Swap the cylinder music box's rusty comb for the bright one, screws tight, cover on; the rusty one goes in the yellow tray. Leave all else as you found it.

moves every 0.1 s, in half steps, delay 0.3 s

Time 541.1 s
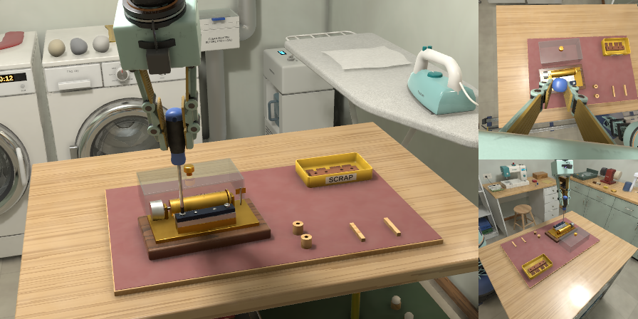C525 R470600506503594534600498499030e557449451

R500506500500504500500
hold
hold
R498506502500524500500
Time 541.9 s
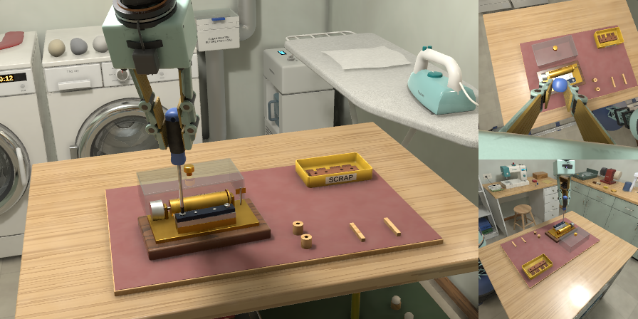C525 R468600506512594532597497474031e552453453

R497508507502584502500
R499508508502586502500
R502500498500486500500
hold
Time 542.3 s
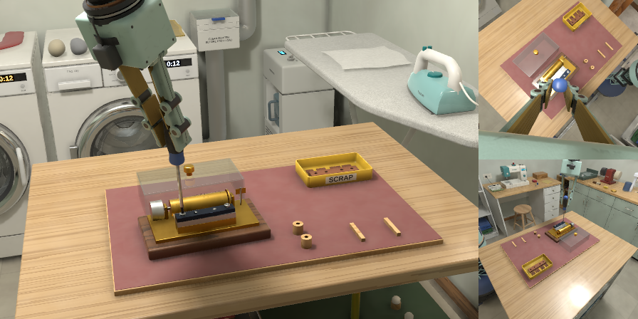C525 R467600506527594520567497426031e542463459

hold
hold
hold
R500502500498508500500
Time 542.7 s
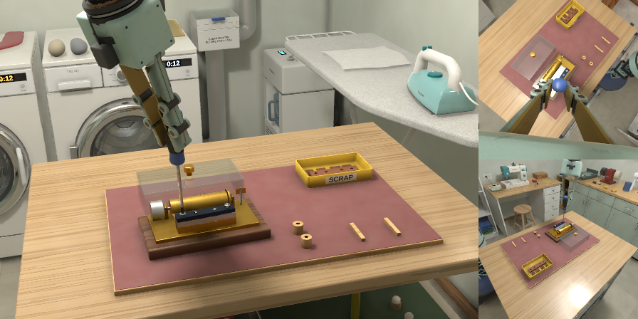C525 R467600506524594524572500430031e544461457

R500504500498518498500
R498504502496526497500
R500504502498528500500
R502504500498526500500
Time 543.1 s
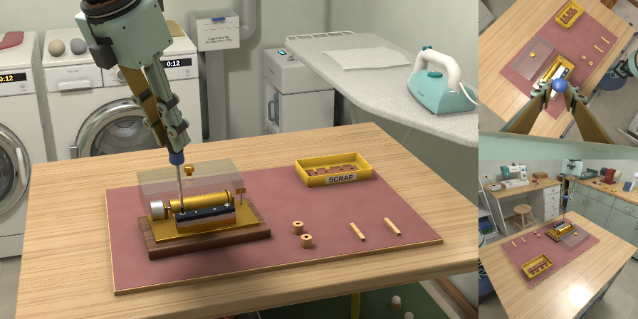C525 R467600506527594521567497426030e542463458

R500506500498524500500
hold
R502506500498510498500
hold
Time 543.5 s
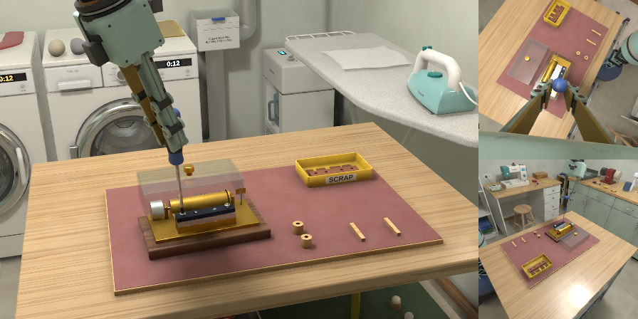C525 R466600507530594516554497416030e540465461

hold
R502500500498500498500
R500494500496494497500
R500488500
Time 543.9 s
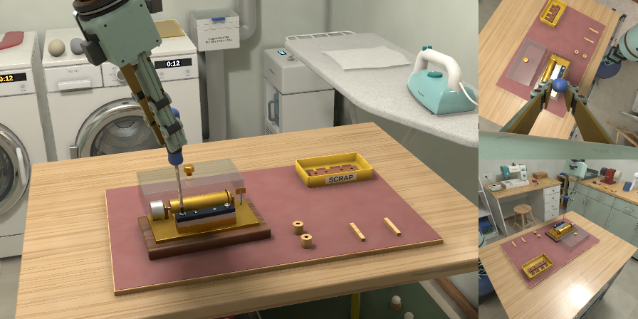C525 R466600507530594515553497415030e540466461

R502484500496494499500
R504486499498478502500
R511488498499456506500
R513490496499436506500
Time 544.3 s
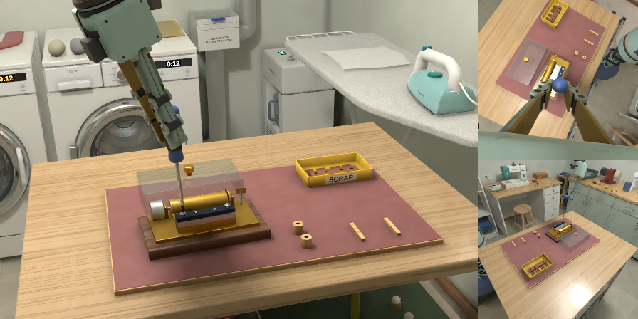C525 R466598507530594515557495418030e540465462

R513488496499422504500
R513492498500416502500
R514492499500416502500
R516494503498416502500
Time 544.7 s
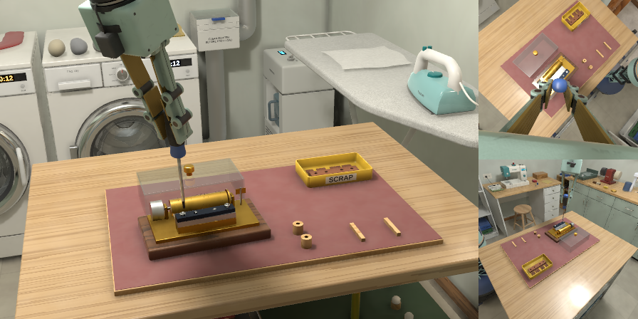C525 R469596507517595526590496457030e549456456

R518496503498418502500
R517498505498424502500
R517498505498428502500
R515498505498434502500
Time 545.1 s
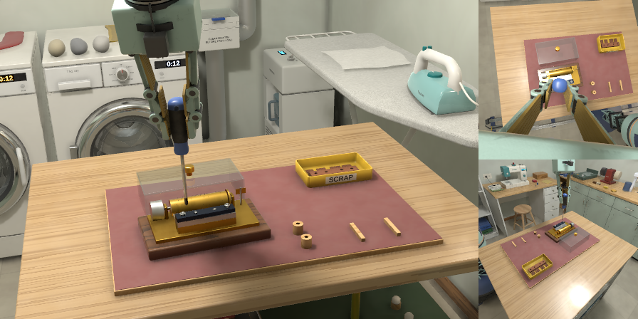C525 R472596507500595531599497510030e563446453

R517498507498442502500
R515498507498446500500
R515498509498450500500
R515500507498454500500
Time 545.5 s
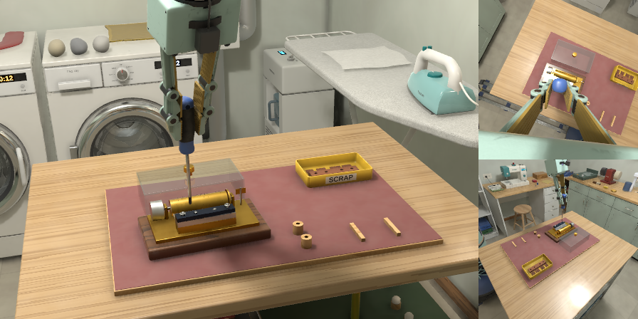C525 R475596508484595526582499557030e574440454

R515500507500456500500
R515500509500458500500
R515498509500458500500
R515498509498458500500
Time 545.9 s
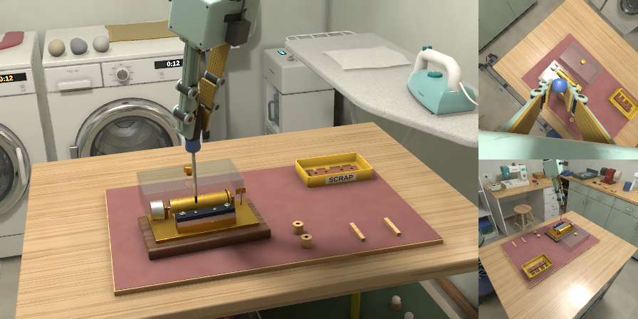C525 R478596510476595518557499582030e580437457

R515498507498458502500
R515500509500458502500
R515500509500458500500
R513500508500456500500
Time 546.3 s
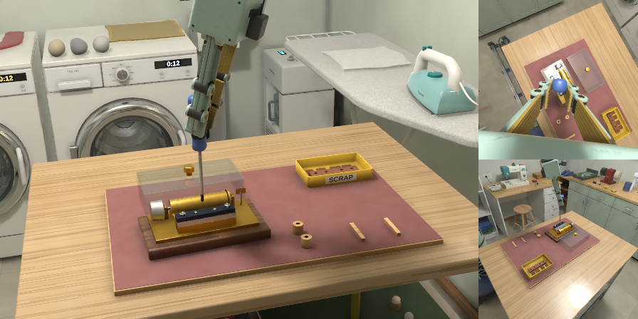C525 R482595511470595508525500597030e584437461

R513500508498452500500
R513498508498448500500
R510500510500444502500
R510500510500438502500
